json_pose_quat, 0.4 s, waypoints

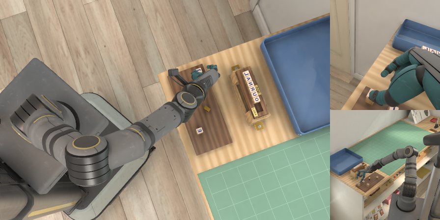R 468 -211 68, 26 45 -86, 87 -49 0, 18, tips 13 18 104, 13 61 105, 5 36 62. Base. Camera 162 -346 1319, 11 11 -99, 66 -75 -1
{"arm": {"position": [0.468, -0.211, 0.068], "rotation": [0.135, -0.833, -0.484, -0.232], "gripper": 0.018, "thumb": [0.013, 0.018, 0.104], "index": [0.013, 0.061, 0.105], "middle": [0.005, 0.036, 0.062]}, "base": [0.000, 0.000, 0.000]}

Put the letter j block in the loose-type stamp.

{"arm": {"position": [0.466, -0.204, 0.046], "rotation": [0.137, -0.832, -0.485, -0.231], "gripper": 0.019, "thumb": [0.013, 0.017, 0.104], "index": [0.013, 0.060, 0.105], "middle": [0.005, 0.037, 0.061]}}
